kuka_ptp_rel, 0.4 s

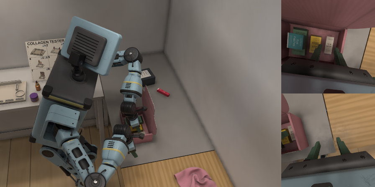R joints 90 57 -73 137 -117 88 62, 405 -208 122, 33 8 -94, 26 -97 0, 53. L joints 132 0 -119 108 -96 67 120, 421 -15 95, 32 10 -94, 23 -97 -3, 40. Torso joints 452. Base. Camera 411 -1135 1464, 1 72 -69, 100 4 5

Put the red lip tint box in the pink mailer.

R: PTP_REL {A1 0.00, A2 0.06, A3 0.02, A4 0.02, A5 0.02, A6 -0.04, A7 -0.03}
L: PTP_REL {A1 7.58, A2 9.20, A3 5.24, A4 7.13, A5 14.21, A6 9.50, A7 -18.25}
